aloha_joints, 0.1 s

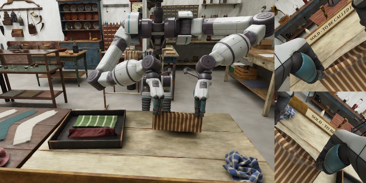R joints 56 26 -54 116 21 -92 52, 637 13 960, 1 0 -100, 99 15 0, 0, tips 19 47 154, 25 65 155, 5 63 154. L joints 113 57 -122 120 40 -51 78, 645 216 962, 1 0 -100, -99 13 -1, 0, tips 19 -46 154, 26 -64 155, 6 -64 155. Torso joints 533. Base. Camera 1499 11 1402, -93 -11 -36, -11 99 -2
[1.970, 0.992, -2.131, 2.089, 0.696, -0.885, 1.366, 0.00, 0.019, -0.046, 0.154, 0.026, -0.064, 0.155, 0.006, -0.064, 0.155, 0.976, 0.458, -0.949, 2.021, 0.369, -1.601, 0.909, 0.00, 0.019, 0.047, 0.154, 0.025, 0.065, 0.155, 0.005, 0.063, 0.154, 0.533, 0.000, 0.000, 0.000]

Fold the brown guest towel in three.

[2.039, 1.010, -2.122, 2.136, 0.777, -0.925, 1.328, 0.00, 0.024, -0.072, 0.144, 0.028, -0.045, 0.147, 0.007, -0.057, 0.151, 1.015, 0.456, -0.921, 2.065, 0.419, -1.680, 0.906, 0.00, 0.024, 0.075, 0.143, 0.028, 0.045, 0.147, 0.006, 0.057, 0.151, 0.533, 0.000, 0.000, 0.000]
